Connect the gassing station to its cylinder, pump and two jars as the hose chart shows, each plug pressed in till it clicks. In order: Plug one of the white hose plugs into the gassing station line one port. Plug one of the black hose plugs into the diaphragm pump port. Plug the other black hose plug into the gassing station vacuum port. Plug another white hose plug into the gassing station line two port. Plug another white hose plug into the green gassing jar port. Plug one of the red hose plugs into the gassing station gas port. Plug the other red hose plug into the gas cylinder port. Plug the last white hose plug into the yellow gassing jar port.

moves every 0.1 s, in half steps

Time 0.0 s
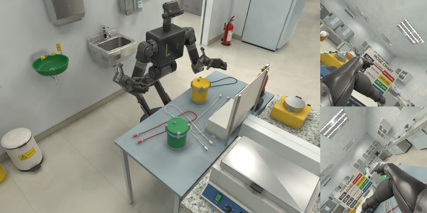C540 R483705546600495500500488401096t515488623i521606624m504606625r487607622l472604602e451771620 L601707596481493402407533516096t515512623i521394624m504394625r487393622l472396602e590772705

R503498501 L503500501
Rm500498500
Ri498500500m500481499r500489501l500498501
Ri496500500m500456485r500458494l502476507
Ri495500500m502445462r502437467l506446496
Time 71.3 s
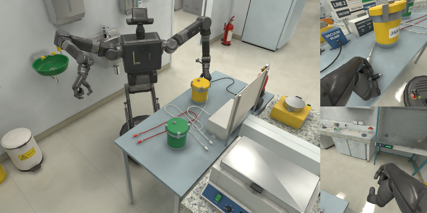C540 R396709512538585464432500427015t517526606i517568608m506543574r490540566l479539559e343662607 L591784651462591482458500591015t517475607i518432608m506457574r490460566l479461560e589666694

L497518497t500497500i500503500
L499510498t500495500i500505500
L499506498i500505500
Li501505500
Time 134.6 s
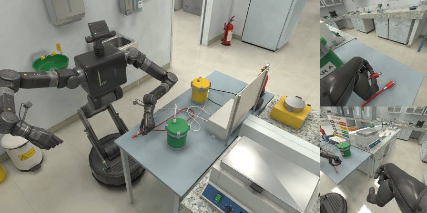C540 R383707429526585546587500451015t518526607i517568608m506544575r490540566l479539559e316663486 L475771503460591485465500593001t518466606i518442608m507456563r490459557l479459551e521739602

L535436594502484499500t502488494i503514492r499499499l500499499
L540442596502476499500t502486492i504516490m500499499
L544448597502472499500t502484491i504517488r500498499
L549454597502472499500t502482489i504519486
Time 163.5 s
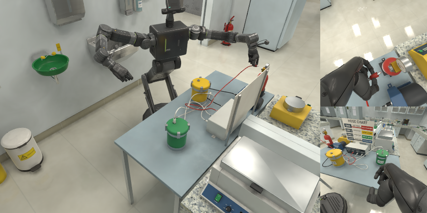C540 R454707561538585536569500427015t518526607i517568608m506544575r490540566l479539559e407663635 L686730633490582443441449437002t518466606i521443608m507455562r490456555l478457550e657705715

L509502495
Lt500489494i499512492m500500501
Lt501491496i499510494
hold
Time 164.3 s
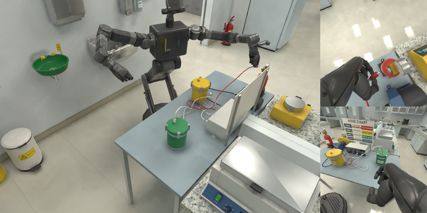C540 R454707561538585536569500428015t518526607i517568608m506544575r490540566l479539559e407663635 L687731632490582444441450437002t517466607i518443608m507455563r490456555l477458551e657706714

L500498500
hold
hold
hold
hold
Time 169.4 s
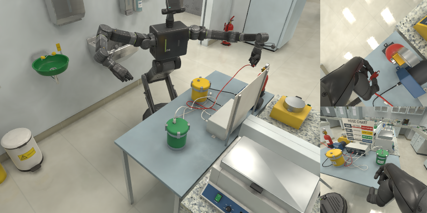C540 R454707561538585536569500427015t518526607i517568608m506544575r490540566l479539559e407663635 L681730636448572454449430449003t518466606i519443608m507455563r490456555l477458551e657703712

hold
hold
hold
hold
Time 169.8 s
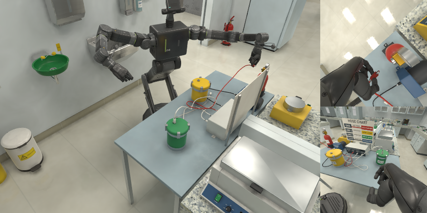C540 R454707561538585536569500427015t518526607i517568608m506544575r490540566l479539559e407663635 L681730636448572454449430449003t518466606i519443608m507455563r490456555l477458551e657703712

hold
hold
hold
hold
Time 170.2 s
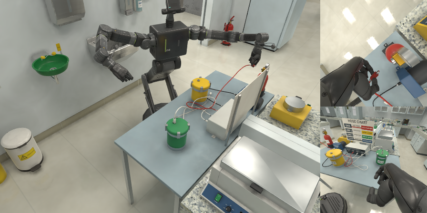C540 R454707561538585536569500427015t518526607i517568608m506544575r490540566l479539559e407663635 L681730636448572454449430449003t518466606i519443608m507455563r490456555l477458551e657703712

hold
hold
L508500493502502499500
L516500486504502499500
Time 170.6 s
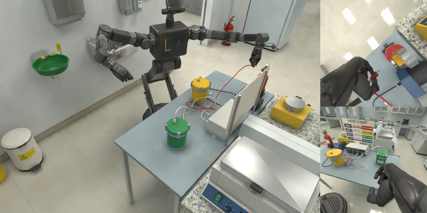C540 R454707561538585536569500427015t518526607i517568608m506544575r490540566l479539559e407663635 L682730636448572454449431449003t518466606i519443608m507455563r490456555l477458551e657703711

L520500480508504497500
L520500478508504497500
L521500477508504497500
L520500480508504497500
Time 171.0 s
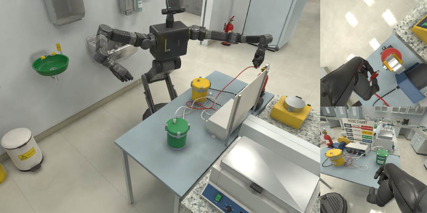C540 R454707561538585536569500427015t518526607i517568608m506544575r490540566l479539559e407663635 L686731631448575459446434447003t519466606i519443608m507455563r490456555l477458551e656701702

L519498482
L516498486
L513498489
L510498492
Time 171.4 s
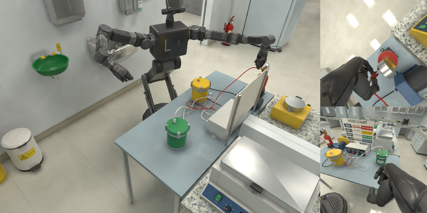C540 R454707561538585536569500427015t518526607i517568608m506544575r490540566l479539559e407663635 L689731628448576461446435447003t519466606i519443608m507455563r490456555l477458551e655699695

L508498493500496500500
L508498493503494501500t500490495i502511493
L509496495501494502500t501488493i503514491l501501500
Lt502485492i503516489
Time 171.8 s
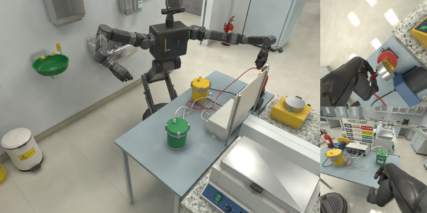C540 R454707561538585536569500428015t518526607i517568608m506544575r490540566l479539559e407663635 L689731627448576460448435444002t516466606i518442609m507455563r490456555l478458551e654698692

Lt503483490i504517487
Lt504481489i504519486
Lt504480487i504521484
hold
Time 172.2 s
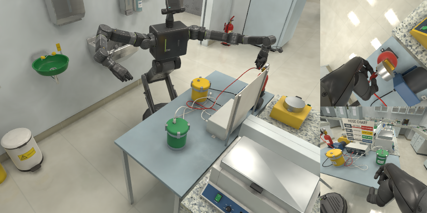C540 R454707561538585536569500428015t518526607i517568608m506544575r490540566l479539559e407663635 L689731627448576460448435444002t516466606i519442609m507455563r490456555l478458551e654699692

hold
Lt505480487
L508496497
L509496495500498500500
L510496492
hold
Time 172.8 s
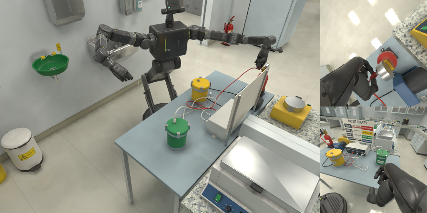C540 R454707561538585536569500427015t518526607i517568608m506544575r490540566l479539559e407663635 L689731627448576460449435443002t516465606i518442609m507455563r490456555l478458551e654698691

hold
L511496496499500498500
L510496498
L504496505497506497500
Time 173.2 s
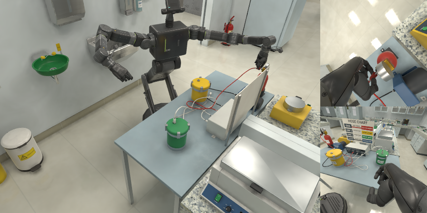C540 R454707561538585536569500428015t518526607i517568608m506544575r490540566l479539559e407663635 L689731627449576460449436443002t516465606i518442609m507455563r490456555l478458551e654699692

L496496512497510497500
L491498516
L487498517
L487496516t502483489i504518487
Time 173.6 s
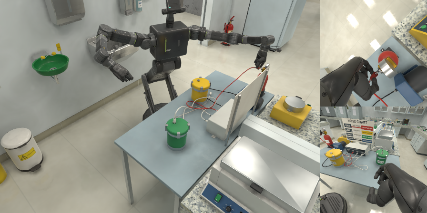C540 R454707561538585536569500427015t518526607i517568608m506544575r490540566l479539559e407663635 L688731629449576461445436446002t518465606i519443608m507455563r490456555l478458551e655700697

L490496512t501487493i503514491m500500499l500499499
L494498507t500492496i502510494
hold
Ll500500501
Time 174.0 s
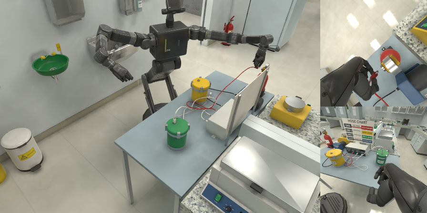C540 R454707561538585536569500427015t518526607i517568608m506544575r490540566l479539559e407663635 L686731631449576461445436446002t518466606i519442609m507455562r490457555l478458550e656701699

Lt500491495m500500501
hold
hold
hold
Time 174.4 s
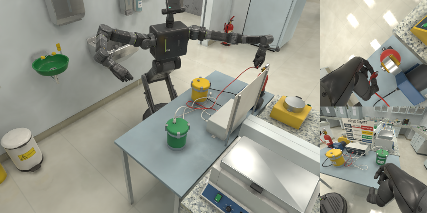C540 R454707561538585536569500427015t518526607i517568608m506544575r490540566l479539559e407663635 L686731631448576461446436446002t517466606i519442609m507455563r490456555l477458551e656701699

hold
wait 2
L496498506507508508500e497486491
L490496512511514513500e498474484
L480494522514518516500e500464494
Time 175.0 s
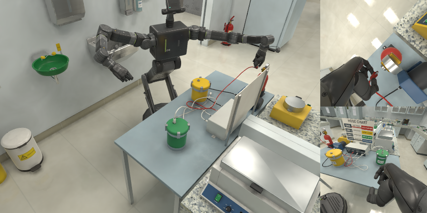C540 R454707561538585536569500427015t518526607i517568608m506544575r490540566l479539559e407663635 L685731632443575466446435446002t517466606i519442609m507454563r490456555l477458551e656698697

L473494531514516514500e504460516
L467496538514514514500t501490495i502511493e505464526
L464496541511512513500t501488493i502513491e506468534
L465496538510512511500t502486492i502515490e504478533
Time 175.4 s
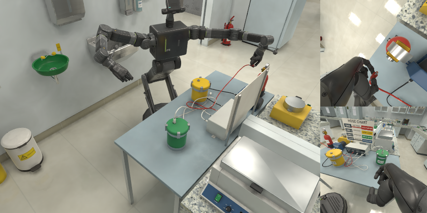C540 R454707561538585537569500428015t518526607i517568608m506544575r490540566l479539559e407663635 L678730639434572479447435446002t516466606i521443608m507455563r490456555l477458551e656691702

L468496535507510508500t503484491i501517489e504478535
L476498526507506506500t504482489i503519487e502486527
L485498518504504505500t504480487i505521485e501494515
L493498509t503480487e499498509
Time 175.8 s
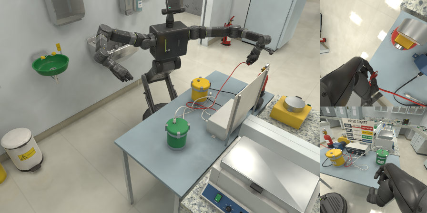C540 R454707561538585536569500427015t518526607i517568608m506544575r490540566l479539559e407663635 L673730644430570485447435445002t517466606i518442608m507455563r490456555l477458551e657689707

Lt502483490i504517488
Lt501488494i503513492m500500499l501500499
L501496502t500492496i502510494
Ll501500500
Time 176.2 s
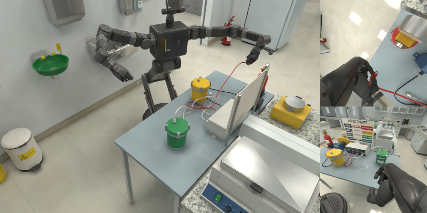C540 R454707561538585536569500427015t518526607i517568608m506544575r490540566l479539559e407663635 L673730645429569486447435446002t517466606i518442609m507454562r490456555l478458550e657688707

hold
hold
hold
hold
L514498486
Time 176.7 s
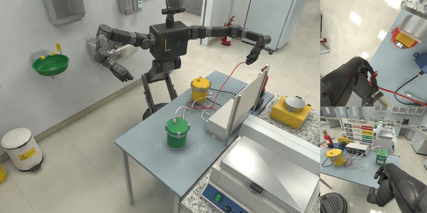C540 R454707561538585536569500427015t518526607i517568608m506544575r490540566l479539559e407663635 L673730645429569486447435446002t517466606i518442609m507455562r490456555l478458550e657688707

L530498472503502501500
L541500461
L542502459503502501500t501491495m500500501e475484415
L534500466501502502500t501489494i503513492
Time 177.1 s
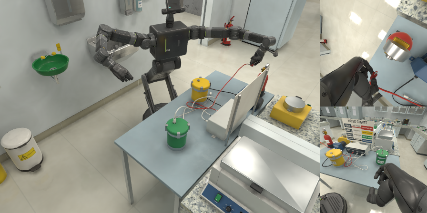C540 R454707561538585536569500427015t518526607i517568608m506544575r490540566l479539559e407663635 L680730638428568487448435445002t517466606i518442609m507455562r490456555l478458550e654687693

L525496476500502500500t501487493i503515491
L520500484t502485491i504516489
L517508487503500503500t502483489i504518487e457496418
L515500488502500499500t503480487i505521485e453496413
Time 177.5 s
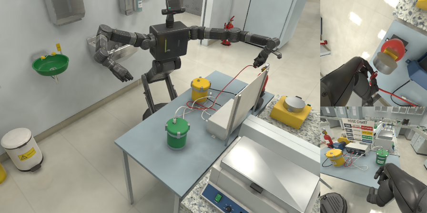C540 R454707561538585536569500427015t518526607i517568608m506544575r490540566l479539559e407663635 L684731634427567489449434445002t517466606i518442609m507455563r490456555l478458550e648686679

L514488491e464494443
L505490496499502496500e484496480
Le497500499
hold
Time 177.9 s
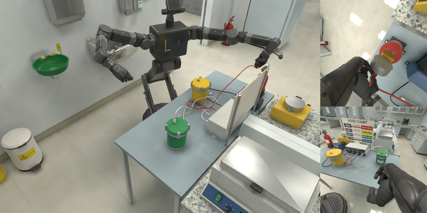C540 R454707560538585537569500428015t518526607i517568608m506544575r490540566l479539559e407663635 L685730632428569489447435446002t517466606i518442609m507455563r490456555l478458550e644685672

hold
hold
hold
hold
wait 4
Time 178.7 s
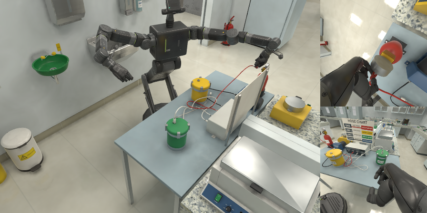C540 R454707561538585536569500427015t518526607i517568608m506544575r490540566l479539559e407663635 L685730632428569489447435446002t517466606i518442609m507454563r490456555l478458550e644685672

L499498503498500501500
hold
hold
hold
